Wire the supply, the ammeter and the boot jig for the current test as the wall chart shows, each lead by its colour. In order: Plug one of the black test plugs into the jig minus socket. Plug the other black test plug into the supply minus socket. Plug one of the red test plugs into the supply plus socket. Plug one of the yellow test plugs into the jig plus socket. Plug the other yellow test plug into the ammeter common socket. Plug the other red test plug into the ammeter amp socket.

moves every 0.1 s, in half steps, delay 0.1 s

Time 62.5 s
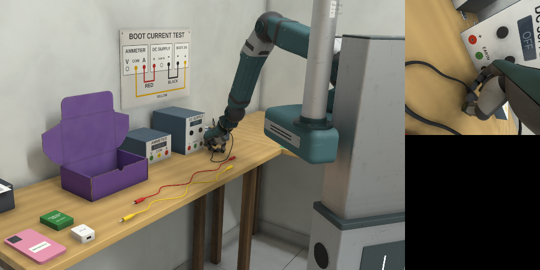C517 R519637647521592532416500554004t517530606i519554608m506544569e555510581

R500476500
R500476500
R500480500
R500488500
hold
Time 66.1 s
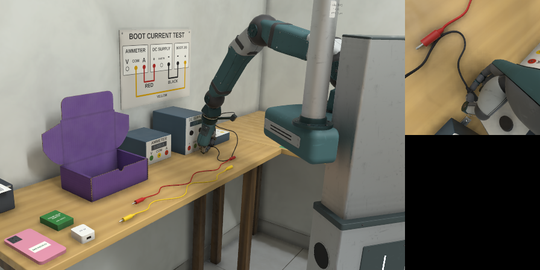C517 R512634648519569570446567449004t518530606i519553608m506544568e549512578

hold
R496498502503494500500
R493498503504490501500
R493500503503494500500
R493500503
R495500504
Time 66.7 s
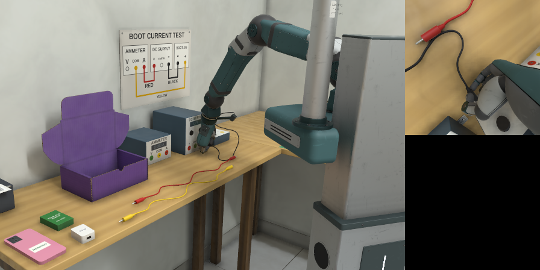C517 R511633649516567572449568448004t518530606i519553608m506544568e549513578

R495500504
R495500504
R495500504
R496500502
hold
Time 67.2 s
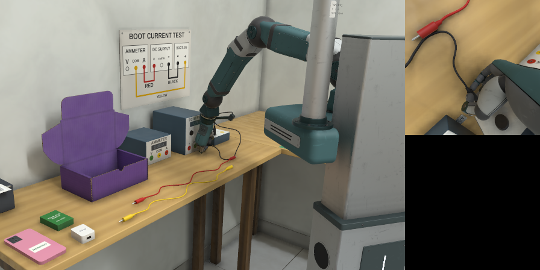C517 R509633650516567572449568448004t518530606i519554608m506544568e548514578

hold
hold
hold
R500500503502498501500t499505498i501493496m500500501
R500500503504496501500t500512494i503487491m500499500
R502500504506496502500t501519490i504481485m500500498
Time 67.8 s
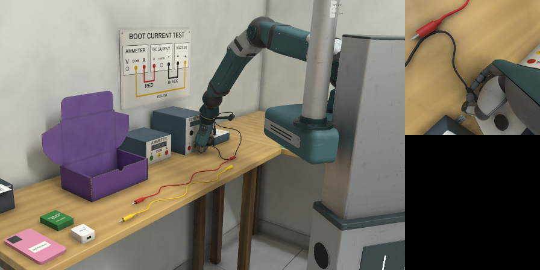C517 R509633650515567573449568448003t518531606i519554608m506544568e548514578

R502498504506496502500t501519489i505479483m500500497
R500500503506496502500t502520488i506476481m500500497
R499500504506496502500m500501497
R494498508
R489496512
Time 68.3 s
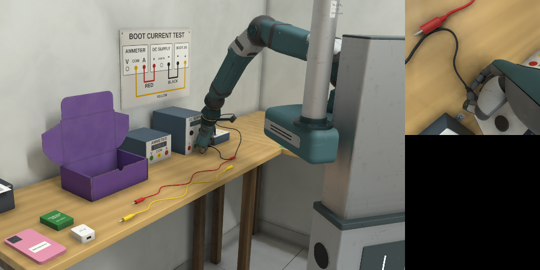C517 R509633650511564576450570449001t517533607i519554609m506544565e549513578

R483498515
R481498516
R480496518
R479492520t501520487i505478482m500500499
R477490518
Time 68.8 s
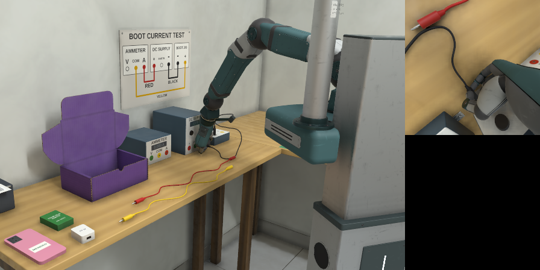C517 R508634652511564576450570449000t520534606i519554609m506545563e548516579

R479490517
hold
hold
R493494507
R502496501
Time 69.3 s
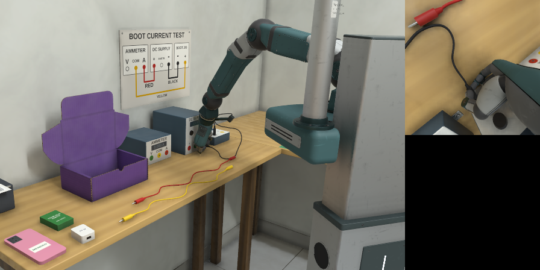C517 R507634652511564576450570449000t521535606i519554610m506545562e548515578

R506498499
R507498497
R505498496500500500500
hold
R502498497
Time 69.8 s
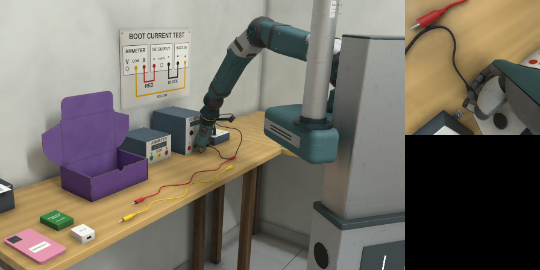C517 R508633652511563577450570449000t519535606i519555610m506545562e548514578

hold
hold
hold
R495498504
R489498509499502502500
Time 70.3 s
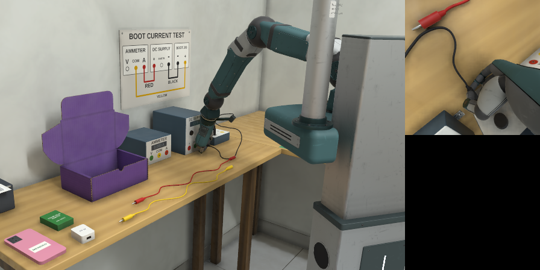C517 R508633652511563577450570449000t518535606i519555610m506545562e548514578

R483494515t503519487
R479490517
R477490518
R481492521
R487498515
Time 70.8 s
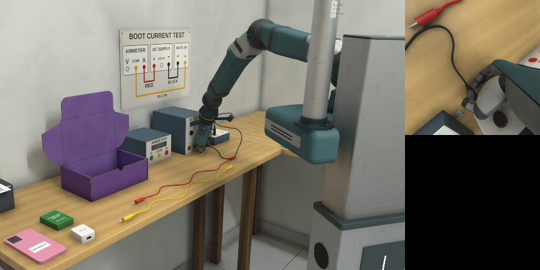C517 R507633653512564576450570449000t521535605i519555610m506545562e548516579

Rt499518488i505477481
R488500514
R486502512
R486500512
R485498511
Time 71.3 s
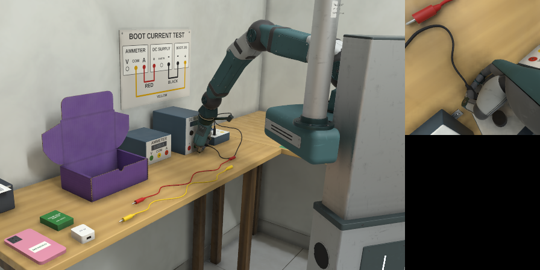C517 R507633653512564576450570449000t521535605i519554610m506545562e548517579

R485496511
R486494512
hold
R486494512
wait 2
R494496505
R502498501
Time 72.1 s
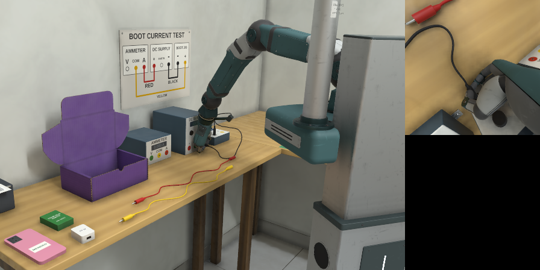C517 R507633653511564576450570449000t521535605i519555610m506545562e548516579

R504498498
R504498498
R504498498
R504498498
hold
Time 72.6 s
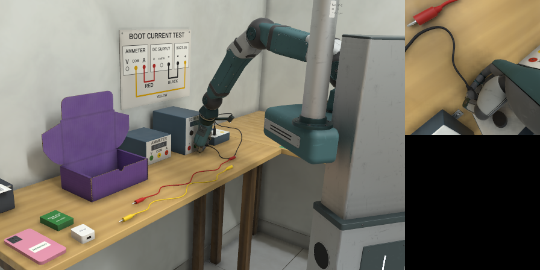C517 R507633652511564576449570449000t519535606i519555610m506545562e548515579

hold
Rt501510495i503487492
Rt501500500i500499500
Rt500498500i500502500
Rt500495501i500503500
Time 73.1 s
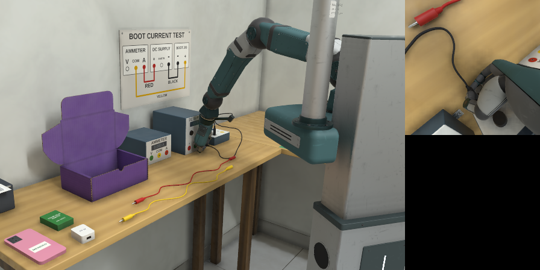C517 R507633652511564576449570449001t518535606i518556611m506545562e548515579

R501502498500500500500t499491501i499510498m500499503
Rt499490501i499510497m500499507
Rt499497500i499508498m500498507
Rt500503499i500505499m500500506
R500504500496498495500m500500505
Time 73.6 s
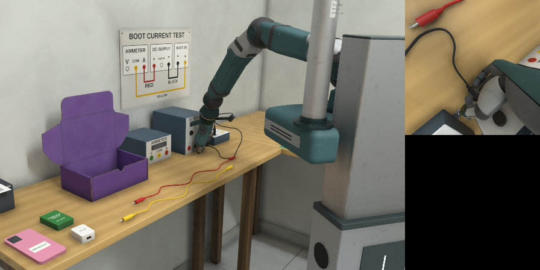C517 R508633652511564576449570450013t517525607i518564607m506543569e548514578

R500504500486494488500i499504501m500501504
R503504500485492487500i499504501
Ri499504502
R506504499497498498500
hold
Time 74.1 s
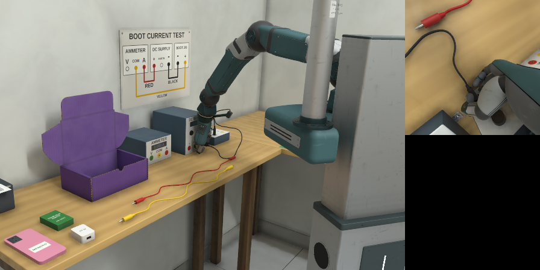C517 R507633652513568572456569443010t518529606i518565607m506544574e548517579

R506504499
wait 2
Rt500505500i500497501
Ri500496500
Ri501495500
Ri501495500
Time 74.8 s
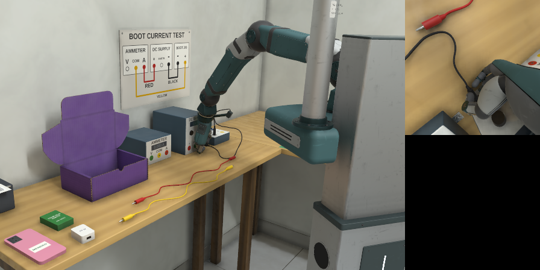C517 R508633651513569572456569442005t518533606i518562608m506544574e548517579

Rt500496500i501495500
Ri500495500
Ri500495500
Rt500499500i500500499
Rt500503500i500499499m500500499
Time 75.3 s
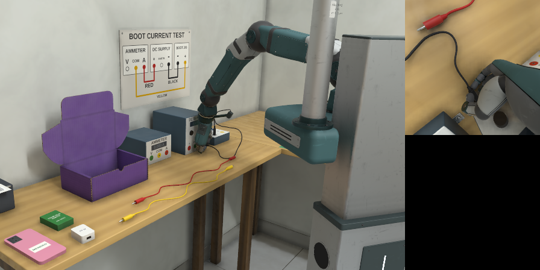C517 R508633652513569572456569442005t517530606i519556608m506544574e548517579

Rt500503499m500500497
Rt500503499i500498499
Rt500502499i500497499m500500497
Rm500500497
Rt500502500m500500497
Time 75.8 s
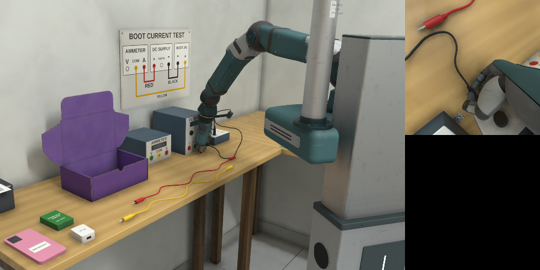C517 R508633652513569572456569442002t518533606i519556607m507544570e548517579

Rm500500497
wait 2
Rt501503498i501495497
R500500500500500500500t501510495i502489494
Rt502517490i504483488m500500499
Rt503520488i505480486m500501498
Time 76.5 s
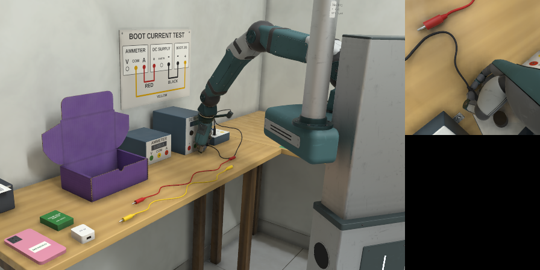C517 R508633652513569572456569442001t518534606i519556608m507544567e548517579

Rt503521487i505479485m500500497
R500500503m500501498
R497498505m500500498
R494498508i505479484
R492498509
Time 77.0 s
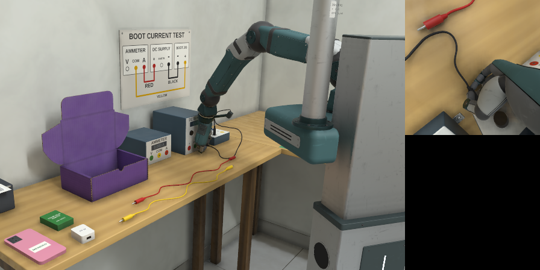C517 R508634652513569571457569442000t518535606i519556608m507545563e548518579

R488498511
R486498512
R486494512
R486494512
R485492511
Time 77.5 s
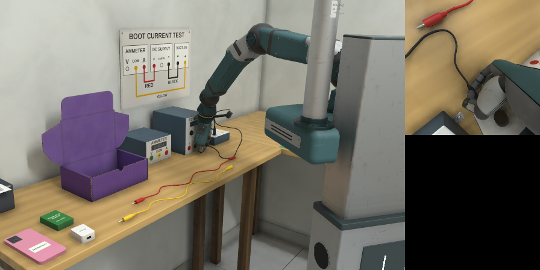C517 R508634652514569571457569442000t520535605i519555608m507545563e548519579

R485492511
hold
hold
R494496505
R503498500
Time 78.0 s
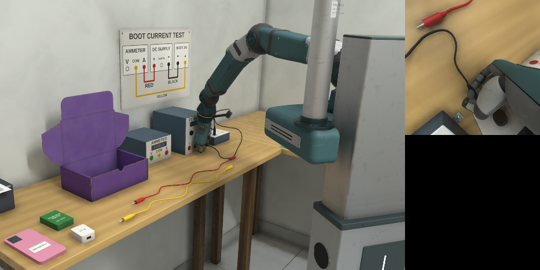C517 R507634652513569571457569442000t520536605i519555608m507545563e548519579

R504498498
R505498496
R505498496
hold
R503500495
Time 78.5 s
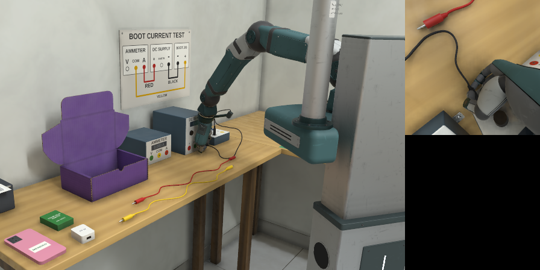C517 R508633652513568572456569442000t518536605i519555608m507545563e548517579

hold
hold
Rt501511494i502488493
Rt501500500i500499500
Rt500498500i499502500
Rt500496500i498503499
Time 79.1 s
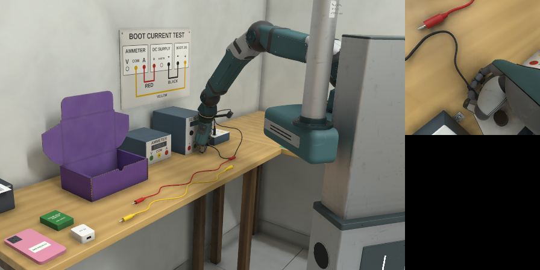C517 R508633652513568572456569442001t518535606i520557609m507545563e548517579

Rt500491501i499509498m500499503
Rt500490502i499510498m500500506
Rt500496500i499507499m500498507
Rt500501500i499505501m500500506
R499496494t500503499m499500505
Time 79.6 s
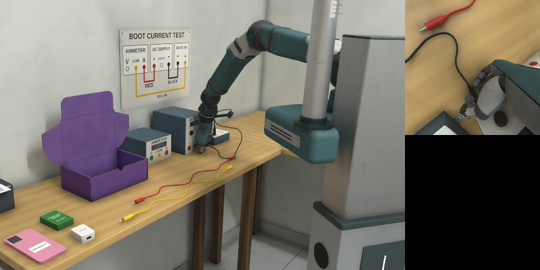C517 R509633652513568572456569442014t518525607i518564606m507544568e548517579

R496484488500498500500i499504502
R495476482500502503500m500500502
R499472477501512506500i500499500m500500501
R506476475500522510500m500500501
R513480475501530513500i500498500
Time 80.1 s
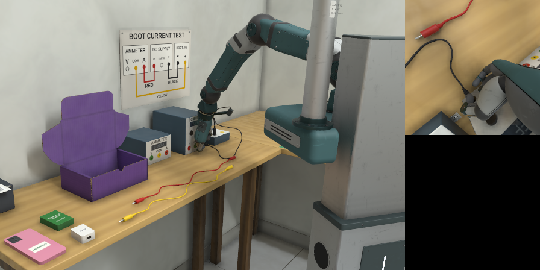C517 R508629648514568572453568444013t518528606i517568608m506543573e548511577

R517486475501532516500
R517488475501534516500i500499500
R518492478501534516500
R516494480499534516500
R518494481499532516500
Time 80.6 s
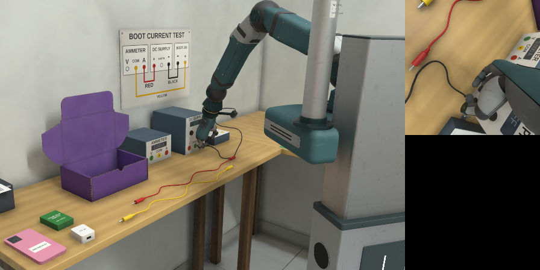C517 R513625641526571566429560464012t518528606i517566608m506543574e550500574

R518494481500532517500
R517496483500532517500
R517498483499532519500
R517498483499532519500
R517498483497532518500
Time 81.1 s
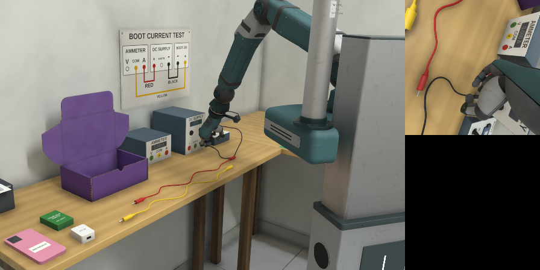C517 R517624636532575558414548485012t518528606i517566608m506543574e552496573

R517498483497532518500
R517498483499530519500
R519500484499530519500
R519500484498530520500
R519500484498530520500
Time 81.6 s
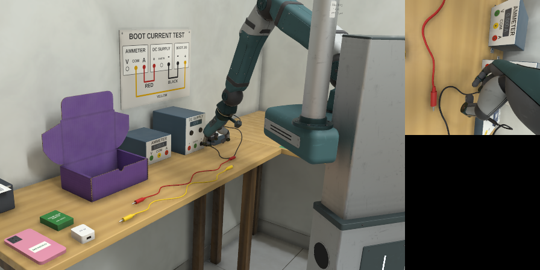C517 R522624631533582546406531513012t518528606i517566608m506543574e554492572

R520500482498530520500
R521502483498530520500
R523504482497530522500
R523504482497530522500
R523506482497528522500
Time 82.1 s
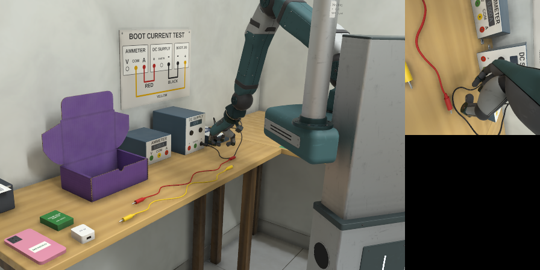C517 R526625626529589537408515536012t518528606i517566608m506543574e556490573

R523508482496526519500
R523510482497524518500
R520514485498518513500
R517522490499512509500
R511522495
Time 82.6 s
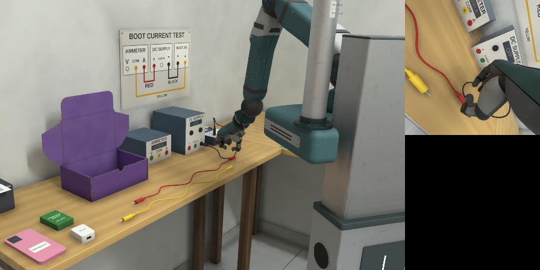C517 R532628621520594528417501556012t518528606i517566608m506543574e558492575

R506514499
hold
hold
hold
R495514504i500501500
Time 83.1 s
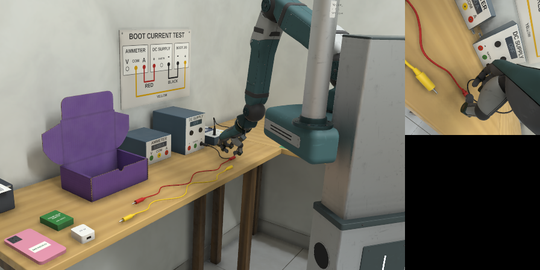C517 R533630620520594528418500558012t518528606i517566608m506543574e558493576

R489528509
R490538508
R495536507t499499500
R503524509
R511510515500504500500
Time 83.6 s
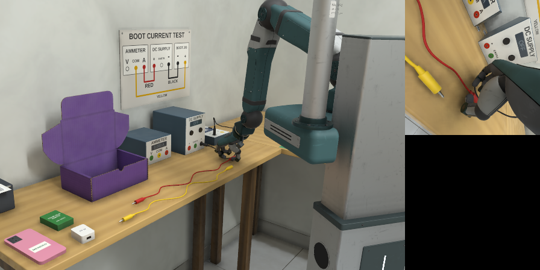C517 R531638623520594528418500558013t517528606i517567608m506543574e556501579

R515504517
R513502516500504500500
R508502510
hold
hold
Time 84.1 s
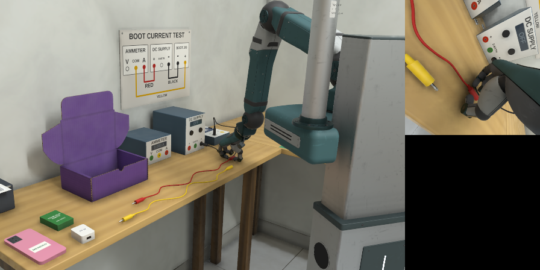C517 R534638625520594527420500560013t517527606i518566607m506543574e558502580

Rt500505500i500496500
hold
Rt501504500i501496500
Rt501502500i501496500
Ri500496500
Rt500502500i500496500
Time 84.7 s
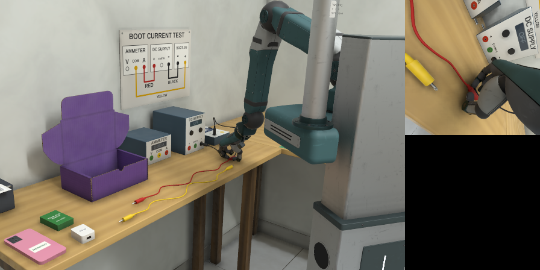C517 R534638626520594527420500560006t518532606i518562607m506543574e558502580

Rt500502500i500496501
Rt500503500i501496501
Rt500503500i501496500
R503502500t500499500i500499500
Rt500502499i500497499m500500498
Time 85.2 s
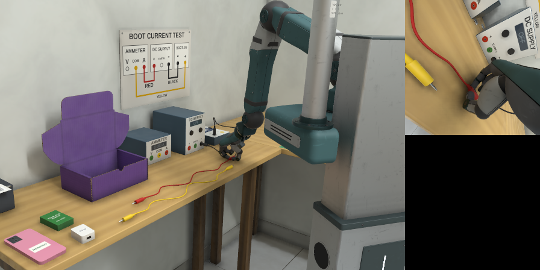C517 R534638626520594527420500560001t518535607i519558608m506543574e558502580

Rm500500497
Rm500500497
R500498500m500500497
R500492500t500502499m500500497
R500484500m500500497
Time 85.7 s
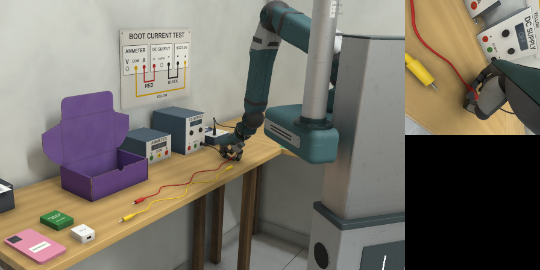C517 R534638625521594527420500560001t518535606i518557608m506543570e558501580

R502480501
R502476501
R500476500
R500480500
R499484502
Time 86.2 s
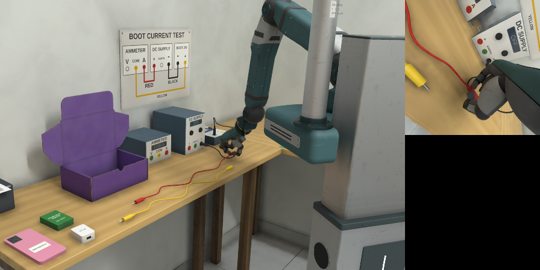C517 R534633625520594527420500560001t518535606i518557608m506543568e559497578

hold
R500496500
hold
hold
R500494500500498497500
